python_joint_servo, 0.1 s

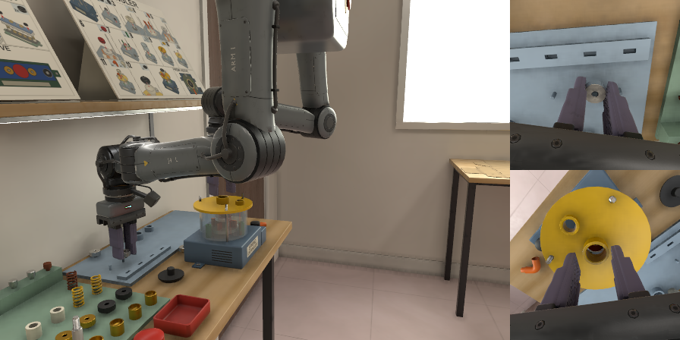R joints -8 17 -60 123 7 -105 88, 186 -6 165, 0 1 -100, 54 84 1, 39. L joints -7 2 -18 95 -1 -87 4, 369 140 43, 0 0 -100, 26 97 0, 24. Torso joints 579. Base. Camera -174 819 383, 31 -93 -19, -95 -31 -1
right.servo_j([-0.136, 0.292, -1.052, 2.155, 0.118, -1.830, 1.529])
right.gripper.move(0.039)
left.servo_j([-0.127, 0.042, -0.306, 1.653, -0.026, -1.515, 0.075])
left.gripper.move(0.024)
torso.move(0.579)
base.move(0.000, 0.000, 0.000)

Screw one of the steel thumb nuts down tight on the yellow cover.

right.servo_j([-0.211, 0.316, -0.907, 2.201, 0.124, -1.821, 1.313])
left.servo_j([-0.192, 0.060, -0.296, 1.765, 0.035, -1.561, 0.147])
left.gripper.move(0.000)
